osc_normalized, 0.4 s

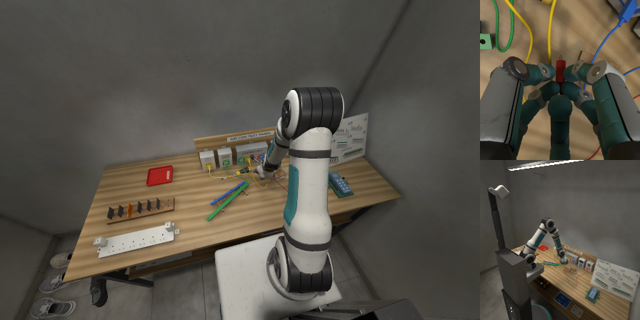R 553 -111 90, 40 -10 -91, -31 -95 -3, 19, tips 0 -22 146, 19 -6 146, 7 6 143, 12 -17 93, -7 -4 143. Base. Head -14 49. Camera 18 167 878, 64 -16 -75, -24 -97 0

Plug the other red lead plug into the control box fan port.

[0.176, -0.002, -0.006, 0.201, -0.266, -0.280, 0.80, 0.000, 0.000, 0.000, 0.000, 0.000, 0.000, 0.000, 0.000, 0.000, 0.000, 0.000, 0.000, 0.000, 0.000, 0.000, 0.000, 0.000, 0.000, 0.000, 0.000]
